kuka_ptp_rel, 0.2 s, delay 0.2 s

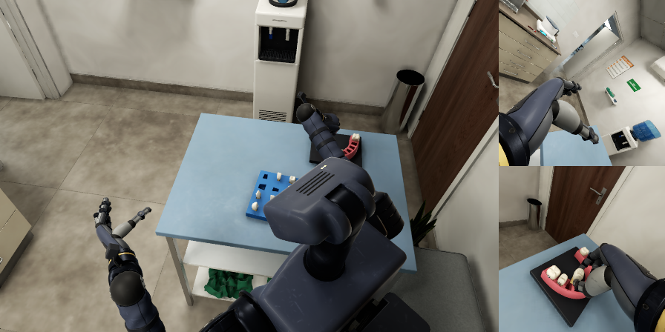R joints 36 36 -1 70 -18 -103 93, 530 -632 981, 14 -23 -96, -42 -89 16, 11, tips 15 28 124, 15 63 125, 6 45 63, -10 42 56, -22 42 51. L joints 11 18 15 139 40 -66 87, 510 217 1228, 58 -81 -5, -81 -58 5, 96, tips 15 12 123, 21 -106 124, 4 -106 125, -13 -107 122, -28 -104 102. Torso joints 765. Base. Camera -101 321 1997, 50 -43 -75, -64 -77 1

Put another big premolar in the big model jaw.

R: PTP_REL {A1 -0.03, A2 -0.27, A3 1.00, A4 -0.89, A5 0.77, A6 0.61, A7 0.46}
R: GRIP(0.0)
